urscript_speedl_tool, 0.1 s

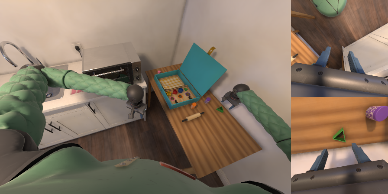R 687 768 495, 16 98 7, -39 0 92, 68. L -51 609 321, 0 100 0, -89 0 47, 50. Base. Camera 872, 0 80 60, 100 0 0

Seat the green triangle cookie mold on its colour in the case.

speedl(in_tool([0.007, 0.001, 0.034, 0.00, 0.00, 0.00]), a=5) # right
rq_move(97) # right
speedl(in_tool([0.000, 0.000, 0.000, 0.00, 0.00, 0.00]), a=5) # left
rq_move(139) # left
set_base([0.000, 0.000, 0.00])
